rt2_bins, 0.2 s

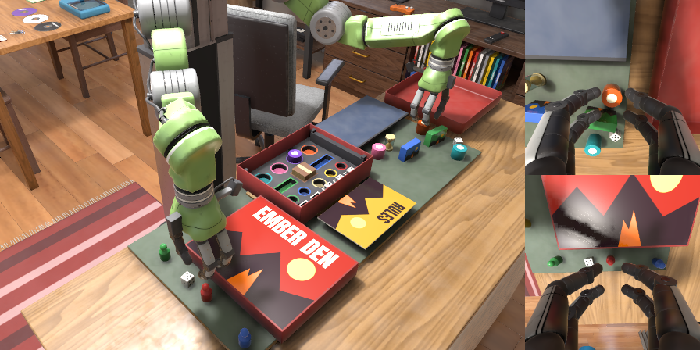R 523 -438 928, 0 0 -100, 100 -1 0, 26, tips 18 -21 146, 18 21 147, -18 21 147, -18 -21 147. L 512 371 869, 0 0 -100, 1 100 0, 34, tips 19 25 147, 18 -25 147, -18 -25 147, -18 25 146. Base. Camera 969 -731 1546, -55 54 -63, 70 71 0

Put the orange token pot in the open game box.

0 128 128 128 128 128 128 202 128 128 128 128 128 128 128 128 128 128 128 128 128 128 119 128 128 128 189 128 128 128 128 128 128 128 128 128 128 128 128 128 128 128
